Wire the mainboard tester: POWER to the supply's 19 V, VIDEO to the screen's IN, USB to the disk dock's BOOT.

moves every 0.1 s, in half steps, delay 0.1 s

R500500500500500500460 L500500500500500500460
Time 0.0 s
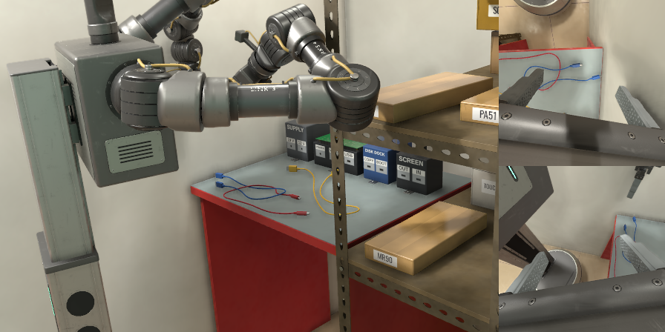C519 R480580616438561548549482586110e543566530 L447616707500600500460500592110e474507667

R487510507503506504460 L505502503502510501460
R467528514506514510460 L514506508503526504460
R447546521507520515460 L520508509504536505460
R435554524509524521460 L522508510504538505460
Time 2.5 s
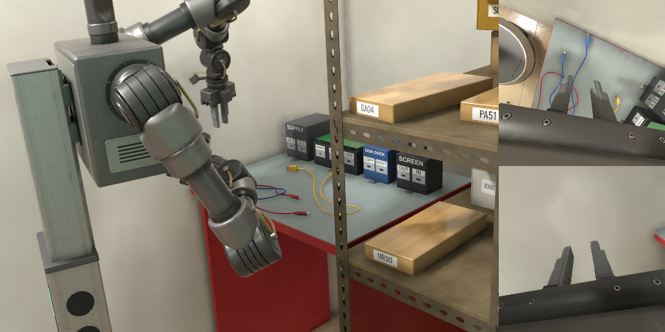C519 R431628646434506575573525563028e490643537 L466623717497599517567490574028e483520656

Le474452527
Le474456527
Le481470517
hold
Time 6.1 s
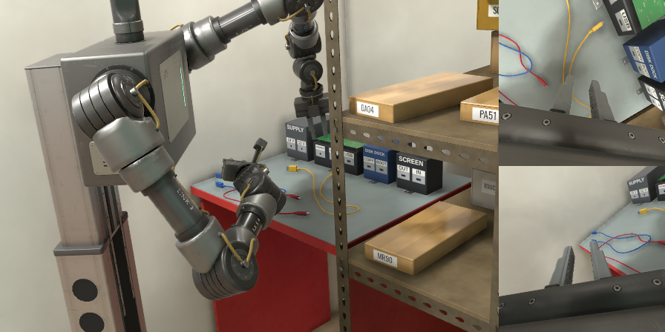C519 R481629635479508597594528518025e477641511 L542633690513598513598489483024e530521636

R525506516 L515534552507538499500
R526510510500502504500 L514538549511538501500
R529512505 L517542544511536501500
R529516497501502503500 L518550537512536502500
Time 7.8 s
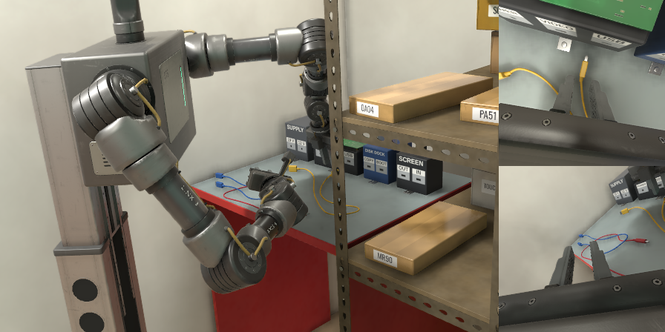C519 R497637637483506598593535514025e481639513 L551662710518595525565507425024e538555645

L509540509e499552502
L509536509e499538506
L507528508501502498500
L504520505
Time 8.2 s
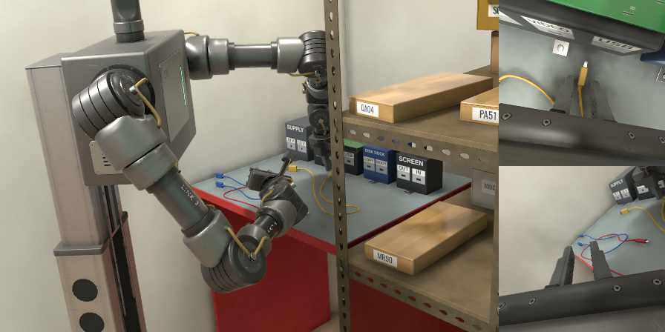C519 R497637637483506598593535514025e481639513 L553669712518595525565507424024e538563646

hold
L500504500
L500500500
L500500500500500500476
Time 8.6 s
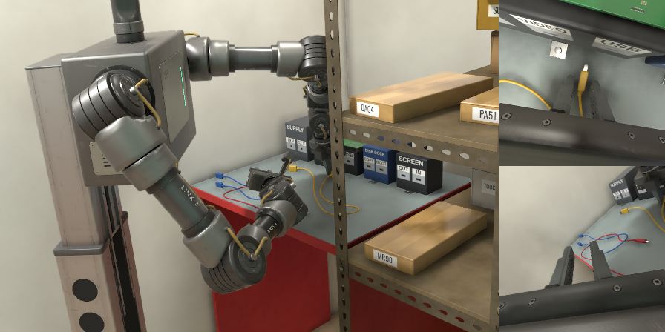C519 R497637637483506598593535514025e481639513 L553672712518595525565507424024e538566647

hold
hold
hold
hold
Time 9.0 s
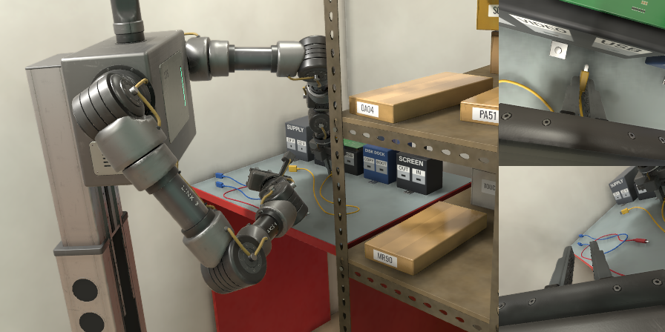C519 R497637637483506598593535514025e481639513 L554672712518595525565507424008e538566647

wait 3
L500478500504506500500
L499456497509516500500
R503500499 L498446492507526499500
R505500498503502499500 L493448485501534498500
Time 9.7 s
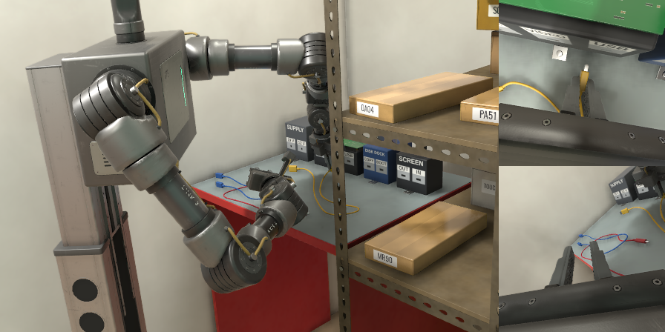C519 R497637637482506598592535514025e481639513 L553666712520594527559510420008e538563645

R507500499 L487456477496538498500
R507502499 L482464470496538500500
R507502499501502498500 L476470464496538500500
R508502498503502499500 L473474458496538500500
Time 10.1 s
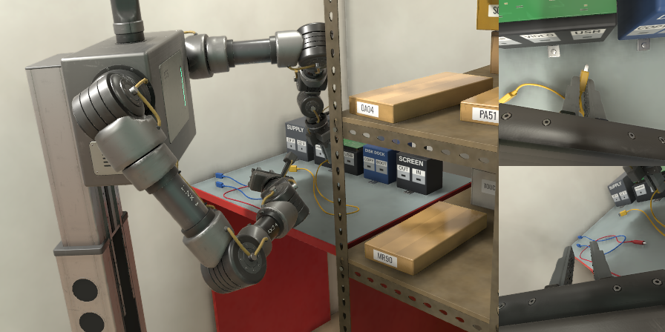C519 R498637637483505599593535514025e481639513 L551657707528594519535509407008e538557643

R508500498503502499500 L471478457495538502500e499472513
R507500499 L471482457495540502500
R507500499501502498500 L470486454495540502500
R507502499 L469488453495538502500
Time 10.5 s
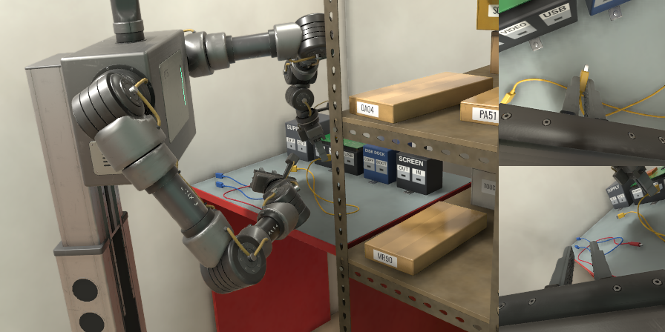C519 R500637636485503599593534513025e481639513 L544653698531595508507506400008e538551645

R508500498502500496500 L469488453495538502500
R508500498 L469488453495538502500
R507500499501502498500 L467490452495540502500
R507502499499502497500 L466492454494540503500
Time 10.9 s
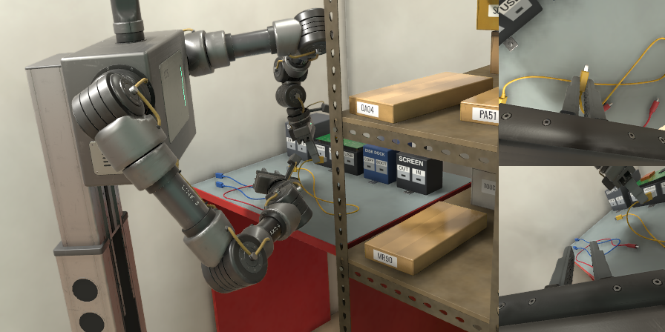C519 R502638636485503599594532513025e481639512 L538650688531595496480502402008e538548647

R506502497 L466492454494538503500
R506502497500500496500 L467492452494538503500e498482508
R506500497 L467492452495538504500e494468515
R508500498499500497500 L466492454495538504500e493466517
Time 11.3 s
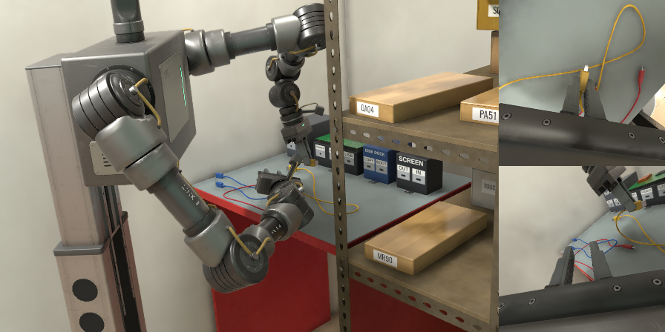C519 R503638636486503599595529512025e482638512 L531649678526595484453498412008e537546648

R507500499499500497500 L463492455494538503500
R505502498500500496500 L464492453494538503500
R506502497500502496500 L466492454494538503500
R507504495497502496500 L464492453493538505500
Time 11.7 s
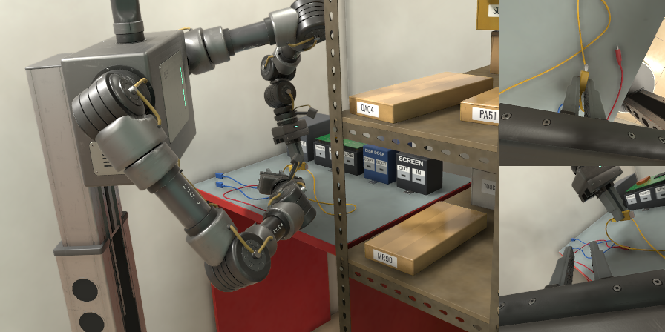C519 R504638635486503599595527512025e483638512 L523647668518595475431494428008e537541650

R506502497497500496500 L464492453493538505500
R506502497498500495500 L465492456494538506500
R506502497 L465490456493538505500
R505502496497500496500 L463488455493538505500
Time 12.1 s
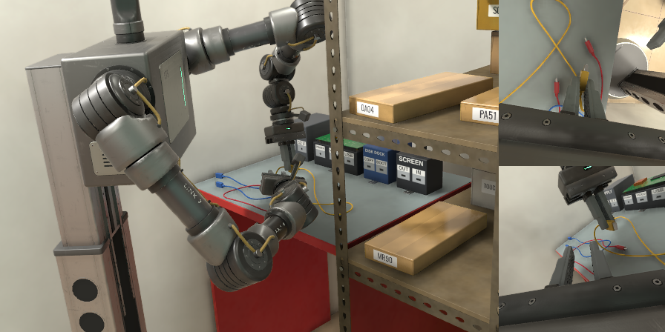C519 R506639634487505599596524511025e484637511 L516646659506594467414488450008e536540645

R505502496498498495500 L463488455493538505500
R504504497498498495500 L463488455493538505500
R502504501498500495500 L466488458493536505500
R498502504497500496500 L468488462493532505500
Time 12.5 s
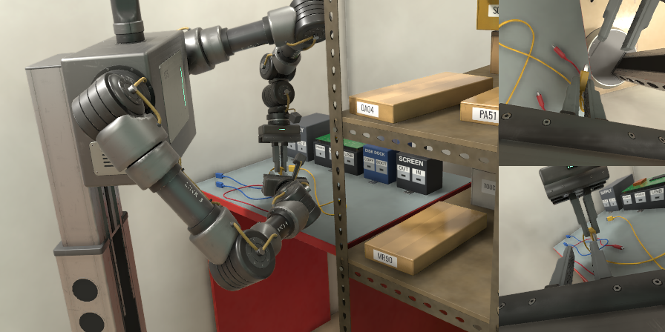C519 R507640634486507599597521512025e485636511 L508643649493592462404483476008e536539638

R498500504497500496500 L480492478494520503500
L493496492e499494497
Le500494504
hold
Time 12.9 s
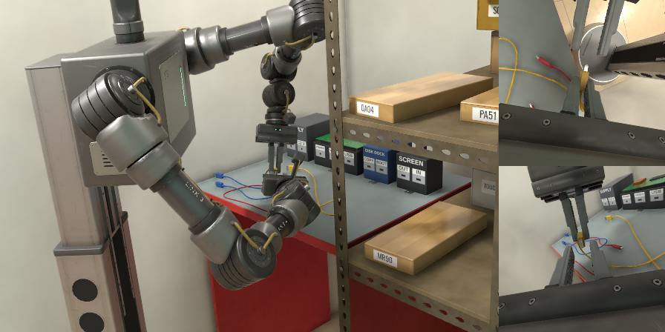C519 R507640634487508599597519512025e486636511 L505642645487591460403481489008e535538633

R498500504
R497500519501500503500
R495502534500500504500
R493502537498500504500 L499500502
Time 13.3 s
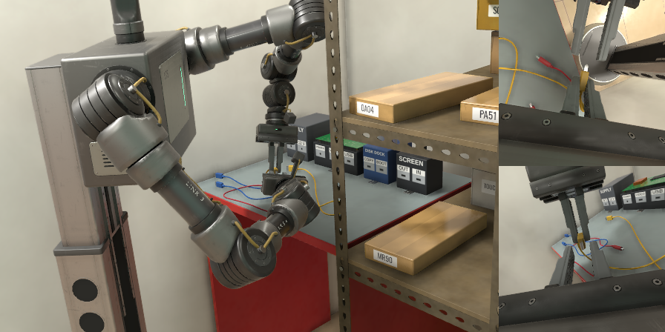C519 R506640637486508599597520512025e486636512 L505642645487591460403481489008e535537634

R495504529498500504500
R499502515
R500500504
hold
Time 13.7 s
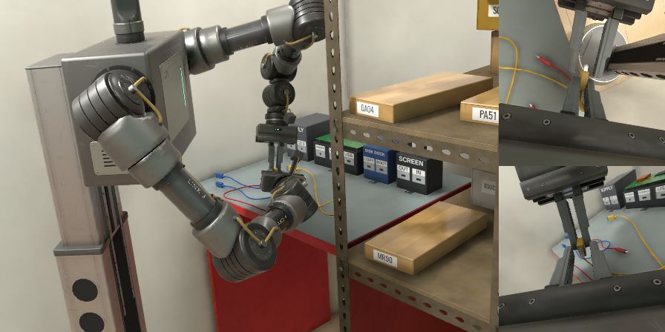C519 R506640642486509599597522512025e486636518 L505642645487591460403481488008e535537634

R500498500500500500475
hold
R500500500
hold
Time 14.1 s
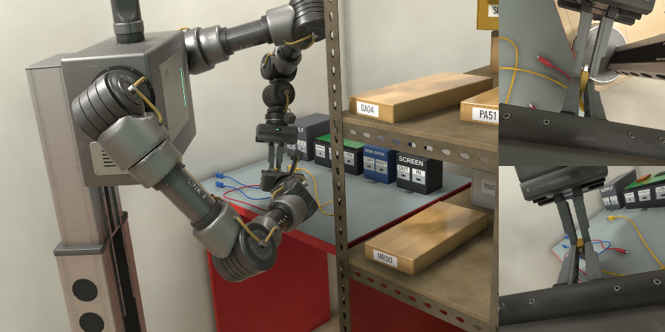C519 R506640642486509599597522512009e486636518 L505642645487591460403480488008e535537634

hold
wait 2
L500500500501500498523
hold
hold
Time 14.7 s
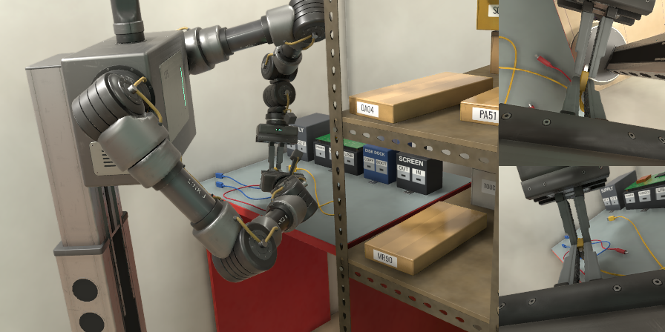C519 R506640642486508599597521512008e486636518 L505642645486591460403480488008e535537634

hold
R497498501499500506500
R498498499493504542500 L500500500498500499500
R500500500488508580500 L499500497
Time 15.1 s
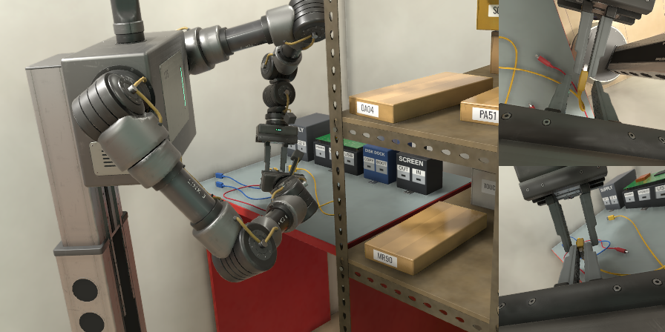C519 R506640642486509599596524511008e486636518 L505642645486591460403480488031e535537634

R500500500486508600500e469518524 L499502497497498501500
R500500500486508604500 L499502497496498500500
R499500502485510606500
R500502500485510606500 L498504499496500498500
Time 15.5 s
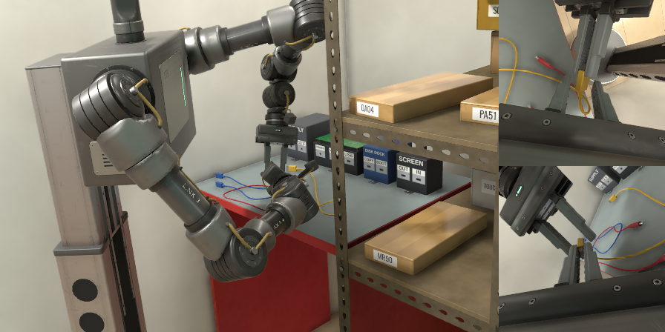C519 R506640642486509599562578502008e481639522 L505642645487590458403480488031e535538635

R500500500486510604500
R500500500487508595500 L499502497497498501500
R500498500491506561500
R500498500497502526500
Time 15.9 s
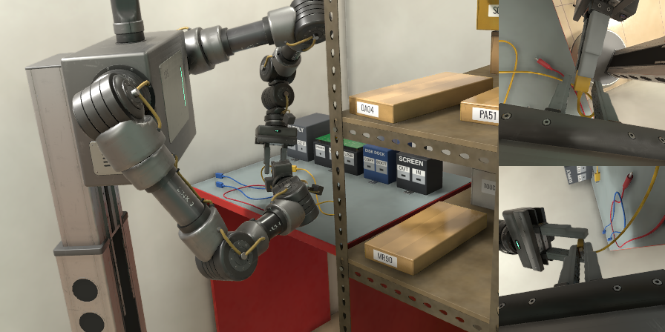C519 R506641642486509599493599490008e476641527 L505643645488589457403481488031e536539637

hold
hold
hold
L500500500500500500468
hold
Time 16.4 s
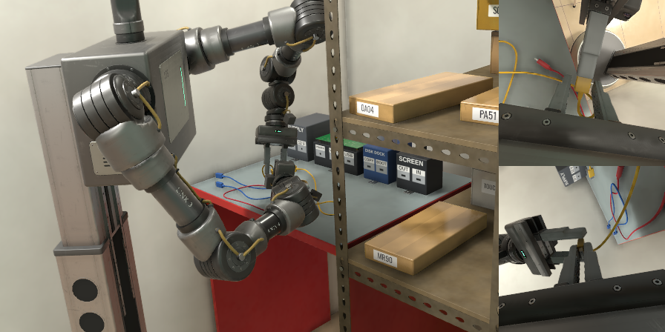C519 R506640642486508599481598489008e475642527 L505643644487589456403480488031e536539637

hold
hold
hold
hold
R500500500500500500517
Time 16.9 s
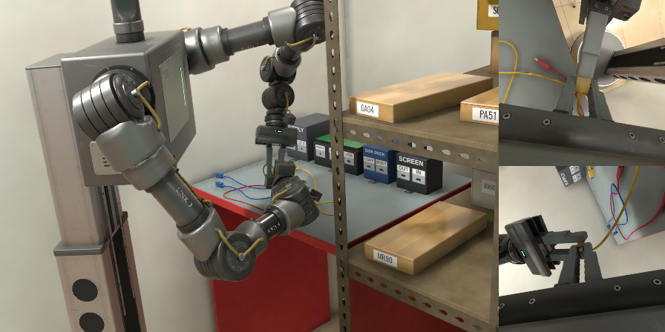C519 R506640642486509599482598489008e475642527 L505643644487589456403480488019e536539637

hold
hold
hold
R501498485
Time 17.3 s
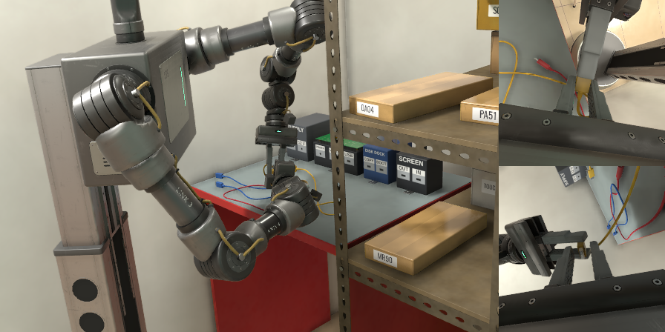C519 R506640642486509599482598489025e475642527 L505643644487589456403480488019e536539637

R504496459
R507496454497500496500 L506502510500492500500
R504498472495502493500 L518506526503478499500
R503500495495502488500 L530510541507466499500
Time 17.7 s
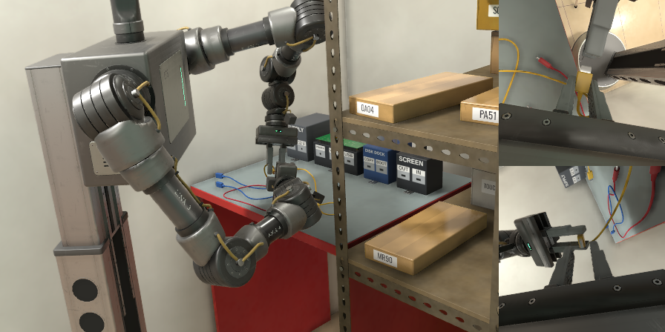C519 R507640635487510599483598488025e476642522 L506643646489589456403480483019e536539639

R502504505495502488500 L532512550507462499500
R503504504493502487500 L533510548507460499500
R502502501493502487500 L535508544505460498500
R502500501493502487500 L535508544505462498500
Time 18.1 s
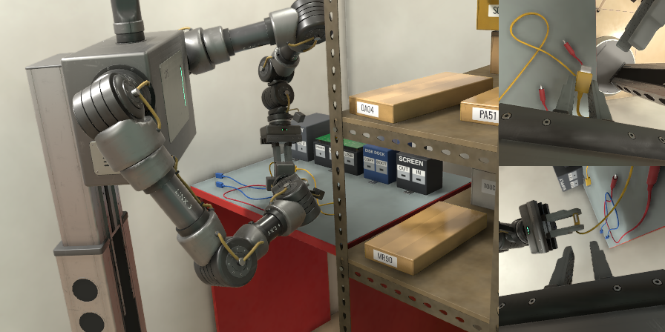C519 R507640636489516598492598484025e476642521 L513645656501591459412482456019e537541647

R501500503495502488500 L534508546507462499500
R503502504493502487500 L533508548506462501500
R503502504493502487500 L534508546507462499500e496496528
R502502501493502487500e497500505 L534508546505460498500e498498524
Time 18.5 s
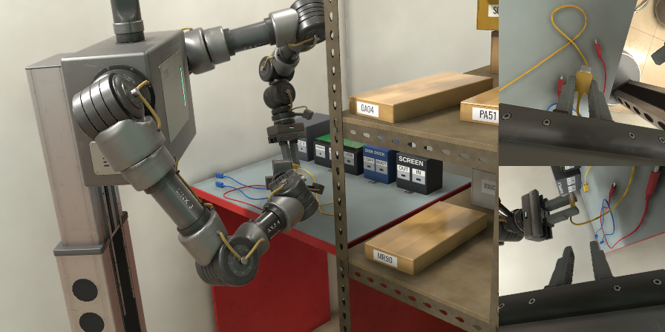C519 R508641636492521598501598479025e477641521 L520647665512593465427484433019e537541653

R502502501493502487500 L534506546505462498500e498500520
R501502503493502487500 L533508548505462498500e500506512
R503502504493502487500 L533508548507460499500e499506511
R503502504493502487500 L530508549507460499500e501506503
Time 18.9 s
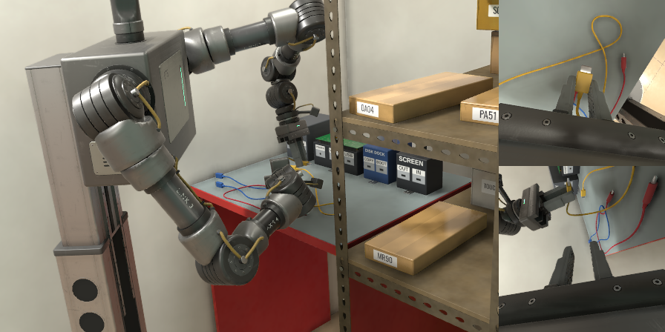C519 R508641637496526596509596474025e477641521 L527649675522594473449487415019e536542658

R504502502493502487500 L530508549505462498500
R502502501493502487500 L530510549505462498500
R502500501494502485500 L529508550505460498500
R502502501494502485500 L527508551505462498500
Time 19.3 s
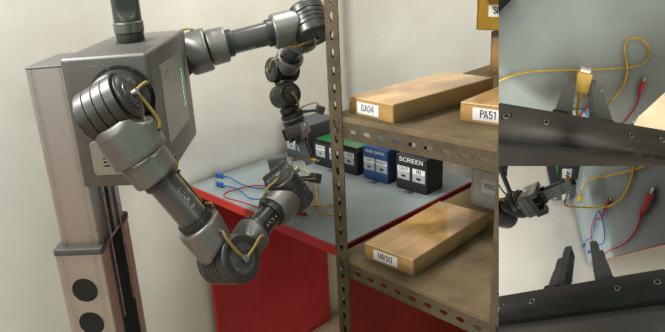C519 R509642637500531595518594470025e478641522 L534651686528595484475491404019e536543659

R504502502493502487500 L524510552505462498500
R503500504493502487500 L522512551504462500500
R503500504493504487500 L522514551504460500500
R504502502493504487500 L521516553505460498500
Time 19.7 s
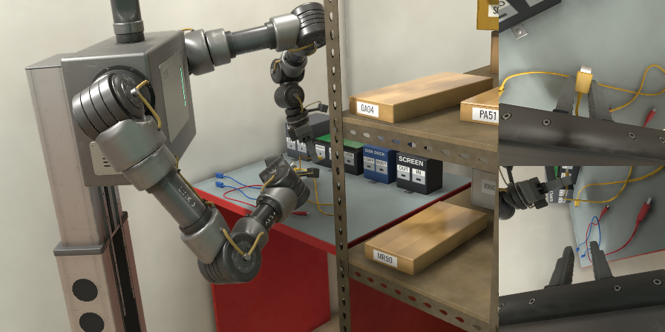C519 R509642638505535594527590465025e478641522 L539653697531595495503494400020e537546659

R502502501493502487500 L517516553505462498500e502516501
R502500501493502487500 L511518551504462500500e502518501
R504500502493502487500 L508522552504460500500e502522501
R504502502493502487500 L506526551504460500500e501522503
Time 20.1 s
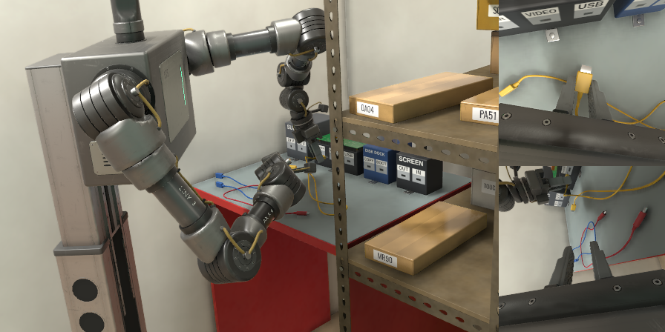C519 R510642638510539592534585460025e478641522 L542657708531595507531497405020e537550660

R504502502493502487500 L505528549505462498500
R503502504493502487500 L507526545505462498500
R502500501493502487500 L515524540504464500500
R502500501494502490500 L517516527503474499500
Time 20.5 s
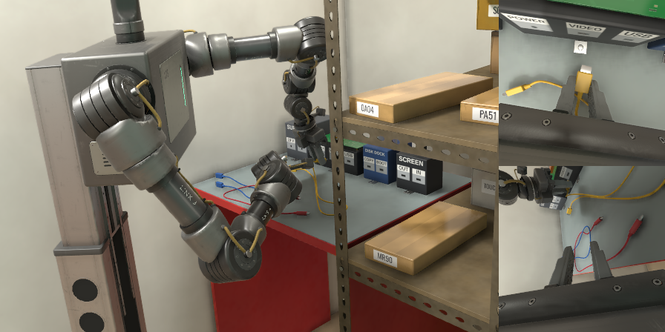C519 R511643639515542589541579455025e478640523 L544663718528594518556499417020e537555661

L509506512502488501500
R500500500 L501500503500496500500
hold
hold
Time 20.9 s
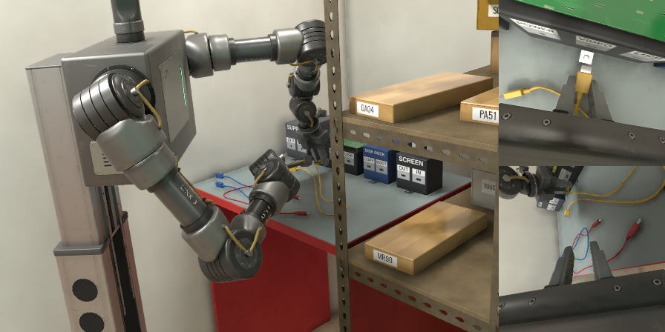C519 R511643639517544588544577453025e479640523 L546664721526594522563500423020e537557660

hold
L510500508
L520500513
L521500516
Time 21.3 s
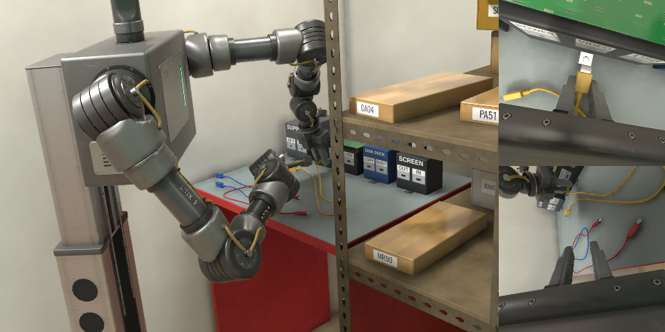C519 R511643639517544588544577454025e479640523 L547664722526594521563500423020e537557661

L516500513
L511498508
L510498508
L508498507
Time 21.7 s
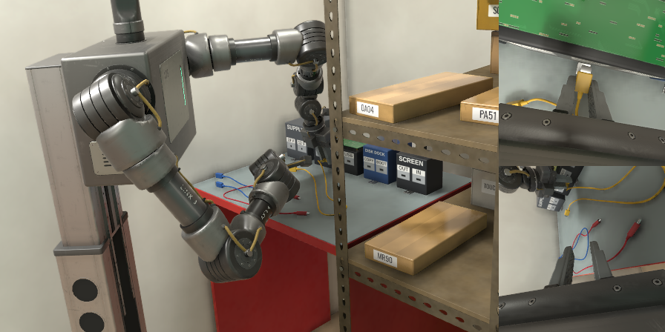C519 R511643639517544588544577454025e479640523 L550664724526594521563500423020e537558663

L508500507
L510500508
L510498508
L510498508
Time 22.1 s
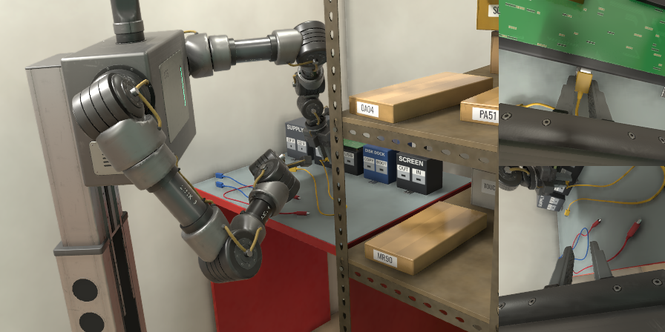C519 R511643639517544588544577454025e479640523 L552665725526594521563500423020e537558664

L510498508503500499500
L508498507
hold
hold
